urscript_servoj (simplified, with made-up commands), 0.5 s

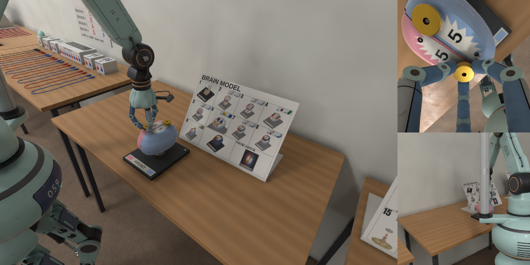R joints -27 25 122 -6 30 162, 362 182 154, 0 -1 -100, -65 -76 1, 23, tips 0 -19 146, 17 10 146, -17 9 146. Torso joints 311. Base. Camera 434 -489 598, 14 80 -58, 99 -15 4
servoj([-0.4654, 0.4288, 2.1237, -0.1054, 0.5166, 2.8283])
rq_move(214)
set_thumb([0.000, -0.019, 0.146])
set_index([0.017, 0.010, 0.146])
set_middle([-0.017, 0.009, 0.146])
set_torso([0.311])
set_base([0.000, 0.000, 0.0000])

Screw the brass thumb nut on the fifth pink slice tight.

servoj([-0.4670, 0.4290, 2.1200, -0.1094, 0.5226, 2.8512])
rq_move(204)
set_thumb([0.000, -0.023, 0.146])
set_index([0.019, 0.011, 0.146])
set_middle([-0.020, 0.011, 0.146])
set_base([0.000, 0.000, 0.0002])
